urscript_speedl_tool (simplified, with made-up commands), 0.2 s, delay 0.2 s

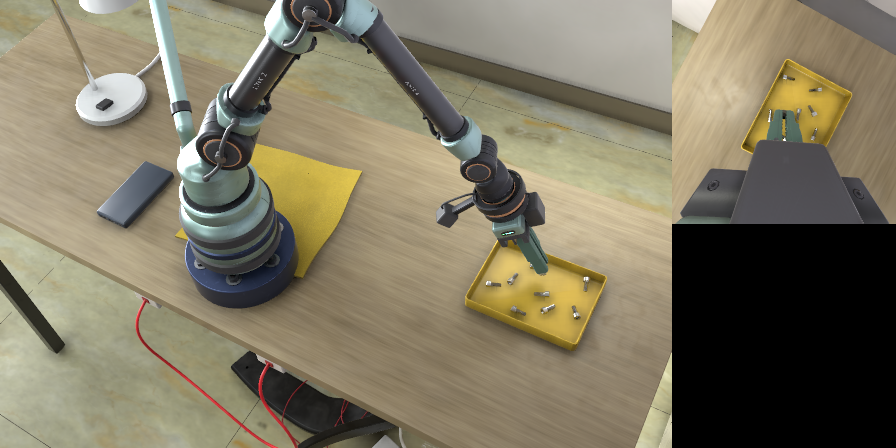R 197 928 652, 40 91 -6, -15 0 -99, 4. Camera 980, -8 78 63, 99 11 0

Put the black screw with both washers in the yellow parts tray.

speedl(in_tool([0.000, 0.000, 0.000, 0.00, 0.00, 0.00]), a=5)
rq_move(255)
